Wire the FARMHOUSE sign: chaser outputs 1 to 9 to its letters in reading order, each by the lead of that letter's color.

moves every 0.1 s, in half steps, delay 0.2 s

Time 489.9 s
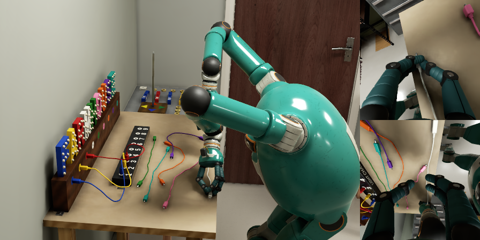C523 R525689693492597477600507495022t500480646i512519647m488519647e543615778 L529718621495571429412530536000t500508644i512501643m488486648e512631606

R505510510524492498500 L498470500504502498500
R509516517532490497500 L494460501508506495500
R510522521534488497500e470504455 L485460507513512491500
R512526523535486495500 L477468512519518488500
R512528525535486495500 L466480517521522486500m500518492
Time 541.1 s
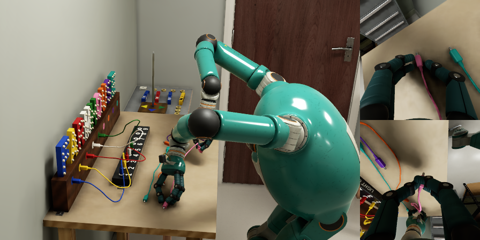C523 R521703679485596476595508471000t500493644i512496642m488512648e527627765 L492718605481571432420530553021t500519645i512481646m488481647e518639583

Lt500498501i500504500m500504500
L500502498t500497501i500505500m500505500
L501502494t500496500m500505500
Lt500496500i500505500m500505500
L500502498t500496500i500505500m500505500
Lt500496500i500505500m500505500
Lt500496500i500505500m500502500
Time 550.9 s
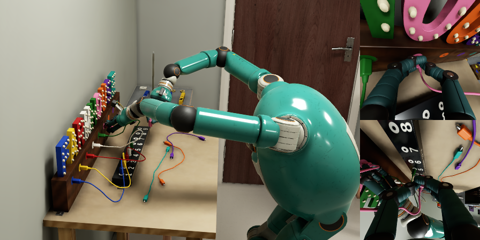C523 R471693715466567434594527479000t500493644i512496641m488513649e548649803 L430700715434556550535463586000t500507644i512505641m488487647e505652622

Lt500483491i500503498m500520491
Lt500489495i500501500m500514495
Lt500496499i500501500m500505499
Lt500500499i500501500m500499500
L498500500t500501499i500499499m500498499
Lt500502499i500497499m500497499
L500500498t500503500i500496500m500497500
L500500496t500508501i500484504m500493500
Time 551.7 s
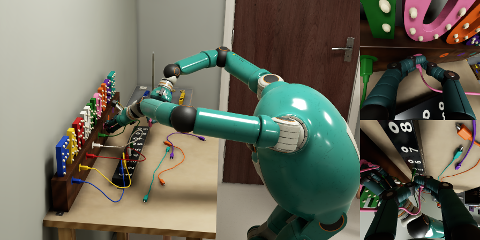C523 R471693715466567434594527479000t500493644i512496641m488513649e548649803 L430699715434556550535463586000t500510644i512503641m488484648e505652622

Lt500508501i500482504m500496499
Lt500507501i500484504m500499499
hold
Li500495502
R496504502 L500498498i500495502m500501500
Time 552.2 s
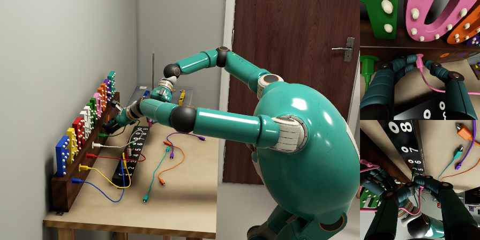C523 R471693715466567434594527479000t500493644i512496641m488513649e548649803 L430699715434556550535464586019t500518645i512486645m488480647e505652622

R480522504 L502490496t500501500i500495502
R460540503498498500500 L505476494i500494501
R441546483 L511456491i500495501
R433540462498500498500e440526453 L519438486i500499500e512454477
R447524457 L525424484i500501500
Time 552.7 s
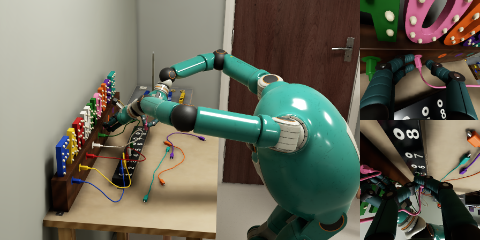C523 R465699716467567433594526480000t500493644i512496641m488513649e545652801 L431696714434555550535464586023t500520645i512480647m488481647e505651620

R469508465 L528420480i500502500
R487502483 L538422483
L550426484
L566436484
L582446481e525452462
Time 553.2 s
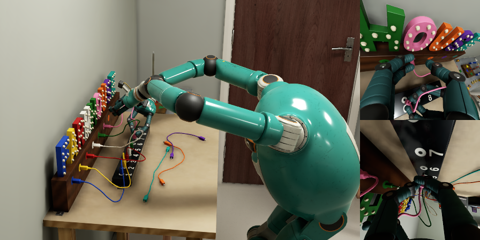C523 R456703707468567433595525479000t500493644i512496641m488513649e534657792 L439676709434555550535464586023t500520645i512480647m488481647e508638613

L594470478e526460458
L598496478e522474460
L588524482
L572538484
L549536490
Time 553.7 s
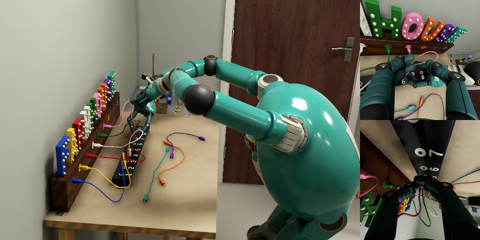C523 R456703707467567433594525479000t500493644i512496641m488513649e534657792 L462668704433555550535464586022t500520645i512481647m488481647e514628602

L529524494
L512514499
R500500498498500500500
hold
R500500500 L500500500
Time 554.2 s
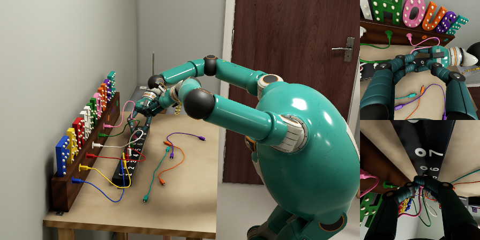C523 R456703707467567433594525479000t500493644i512496641m488513649e534657792 L472675702433556550535464587022t500520645i512481647m488481647e514630599

hold
R500508504500500498500
R497514506
R498514502500500498500
R498510498
R499506494
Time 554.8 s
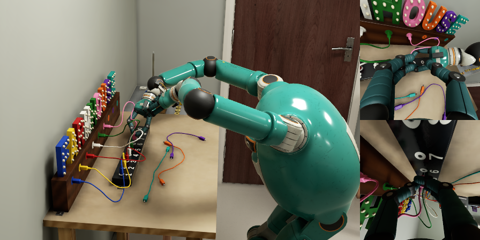C523 R456705708468566432595524479000t500493644i512496641m488513649e534658792 L472675702434556550535464587022t500520645i512481647m488481647e514630599

R497506492
R498508496
R500510500
R500512502
R500516502
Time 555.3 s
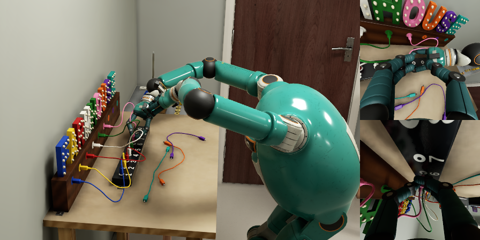C523 R455707707468566432595524479000t500494644i512496641m488513649e533659791 L472675702434556550535464587022t500520645i512481647m488481647e514630599

R502516502502500498500
R502512502
hold
hold
R500518500
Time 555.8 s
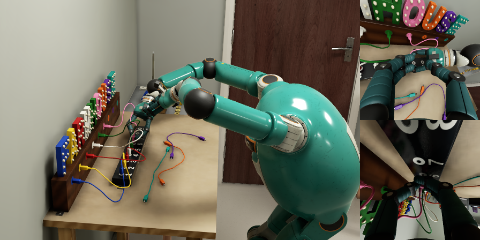C523 R455708707468566433595524479000t500494644i512496641m488513648e533660791 L472674702434556550535464587022t500520645i512481647m488481647e514630599

R500524500
R500526498
R500524498
R502522502
R504522504
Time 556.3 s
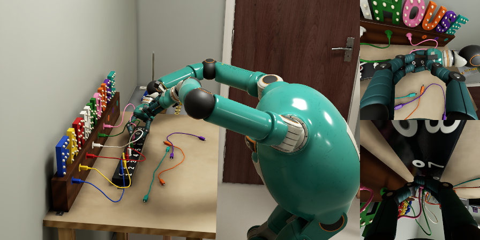C523 R455709707468566432595525479000t500494643i512496641m488513648e533661791 L472674702434556550535464587022t500520645i512481647m488481647e514630599

R502520504e498498498
R502516502
R502506502
R502496502
R502494502
hold
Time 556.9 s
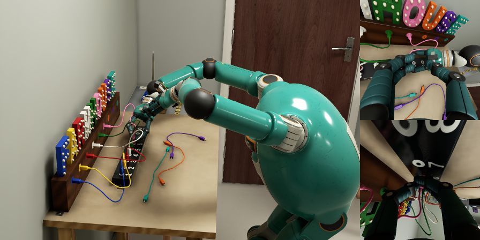C523 R455709707468566432595524479000t500494643i512496641m488513649e533660791 L472675701434556550535464587022t500520645i512481647m488481647e514630599

hold
R502506502
R502516502
R502520500t500526483m500468483
R500522500
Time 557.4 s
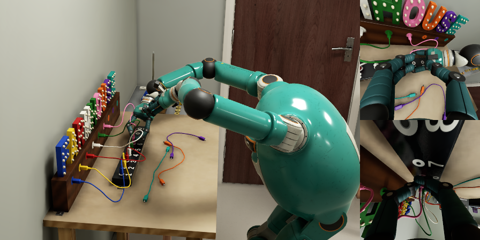C523 R455709707468567433595524479000t500494643i512496641m488513649e533660791 L472674702434556550535464587022t500520645i512481647m488481647e514630599

R502522502
R504522504
R502520504
R502518502
hold
hold
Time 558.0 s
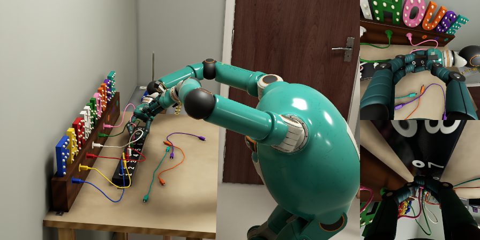C523 R455709707468566432595525479000t500494643i512496641m488513649e533661791 L472674701434556550535464587022t500520645i512481647m488481647e514630599

R500506502
R500498500
R500496500
hold
hold
R500500500t500514493i500494497m500483493
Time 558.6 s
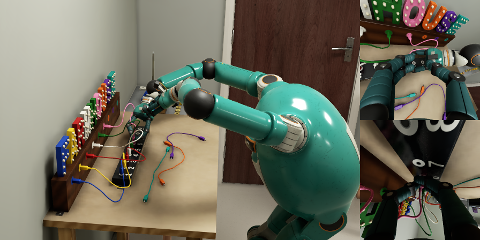C523 R455709707469567433595524479000t500494643i512496641m488513649e533660791 L472675702434556550535464587022t500520645i512481647m488481647e514630599

Rt500501500i500499500m500499500
Rt500499500i500501500m500501500
Rt500498500i500502500m500502500
R502502500t500497499i500504500m500503499
R504502500t500492500i500513502m500506498
Rt500491501i500517504e504490502
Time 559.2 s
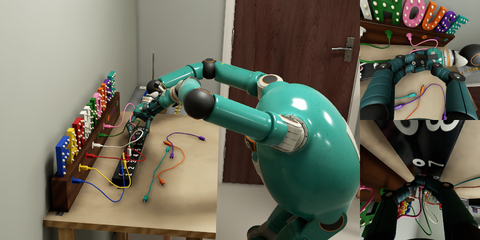C523 R455709707468567433595524479000t500491644i512498642m488516649e533660791 L472674702434556550535464587022t500520645i512481647m488481647e514630599

Ri500515503m500503498
Rt500496501i500510503m500500499
Rt500497501i500506502
Ri500505502m500499500
Ri500506501
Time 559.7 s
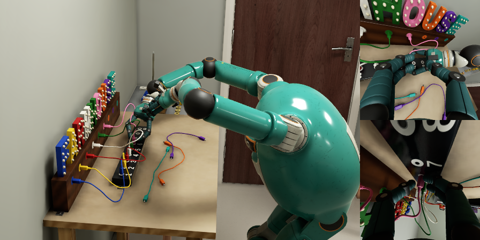C523 R455709707468567433595524479018t500482645i512514645m488520647e533659791 L472674702434556550535464587022t500520645i512481647m488481647e514630599

R504498504i500506502m500499500 L502500500500498496500
R509490511i500507502 L504498500497492492500
R516478523 L510496499493484487500
R525462536i500501500 L518494498489476483500
R532456545i500498499 L522498496488472479500e508464547
R536462547 L526504496488470479500
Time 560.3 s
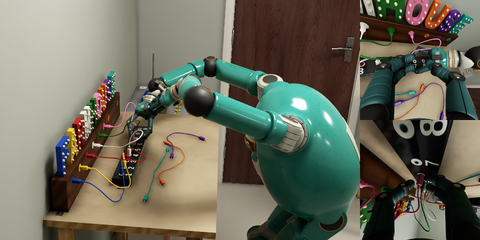C523 R457707709469567433595524479023t500480646i512521647m488519647e535658793 L473674701434561545528464589022t500520645i512481647m488481647e515628601

R540472552 L526512496488470479500
R545480558 L526518496488470481500
R548486566e563486542 L524522496486468481500
R548486576e569482538 L522526496485468483500
R543484584e569482534 L520530498485468483500
